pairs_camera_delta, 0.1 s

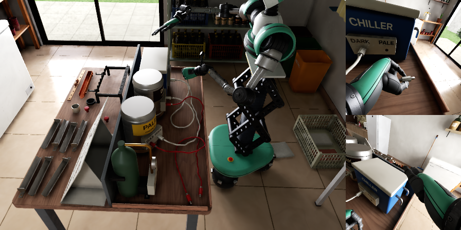R -28 -498 1749, -9 96 28, -94 2 -34, 29, tips 55 104 74, 26 143 97, 4 153 102, -18 145 97, -40 122 85. L 94 -287 1829, -6 2 100, 100 -6 6, 4, tips 15 -34 124, 16 -61 125, 7 -45 63, -10 -43 56, -22 -42 51. Base. Camera 1080, 0 -73 -68

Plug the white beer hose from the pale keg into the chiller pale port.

R: position x=-3 y=+7 z=-3 rotation rx=+3.0 ry=-4.2 rz=-2.1 grip=-1 thumb thumb_x=+0 thumb_y=+0 thumb_z=+0 index index_x=+0 index_y=+0 index_z=+0 middle middle_x=+0 middle_y=-1 middle_z=+0 ring ring_x=+0 ring_y=+0 ring_z=-1 little little_x=+0 little_y=-1 little_z=+1 | L: position x=-1 y=-9 z=-12 rotation rx=+1.2 ry=-3.0 rz=-4.4 grip=-4 thumb thumb_x=+3 thumb_y=-24 thumb_z=-9 index index_x=+4 index_y=+24 index_z=-10 middle middle_x=+0 middle_y=+0 middle_z=+0 ring ring_x=+0 ring_y=+0 ring_z=+0 little little_x=+0 little_y=+0 little_z=+0 | base forward=+0 left=+0 turn_left=+0.0
